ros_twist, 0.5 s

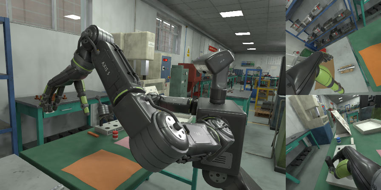R 725 -271 94, 71 -35 -61, -41 -91 4, 5, tips 16 35 123, 16 64 125, 6 45 63, -10 43 56, -22 42 51. L 464 384 332, 0 0 -100, -100 0 0, 96, tips 15 12 123, 21 -106 124, 4 -106 125, -13 -107 122, -28 -104 102. Base. Camera 102 828 472, 29 -94 -16, -95 -30 5

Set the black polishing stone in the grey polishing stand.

right_twist: {linear: {x: 0.002, y: 0.002, z: -0.034}, angular: {x: -0.02, y: 0.02, z: 0.03}}
right_gripper: {position: 0.000}
right_thumb: {thumb_x: -0.002, thumb_y: -0.016, thumb_z: 0.008}
right_index: {index_x: -0.004, index_y: 0.018, index_z: 0.007}
right_middle: {middle_x: 0.000, middle_y: 0.000, middle_z: 0.000}
right_ring: {ring_x: 0.000, ring_y: 0.000, ring_z: 0.000}
right_little: {little_x: 0.000, little_y: 0.000, little_z: 0.000}
left_twist: {linear: {x: 0.000, y: 0.000, z: 0.000}, angular: {x: 0.00, y: 0.00, z: 0.00}}
left_gripper: {position: 0.096}
left_thumb: {thumb_x: 0.000, thumb_y: 0.000, thumb_z: 0.000}
left_index: {index_x: 0.000, index_y: 0.000, index_z: 0.000}
left_middle: {middle_x: 0.000, middle_y: 0.000, middle_z: 0.000}
left_ring: {ring_x: 0.000, ring_y: 0.000, ring_z: 0.000}
left_little: {little_x: 0.000, little_y: 0.000, little_z: 0.000}
cmd_vel: {linear: {x: 0.000, y: 0.000}, angular: {z: 0.000}}
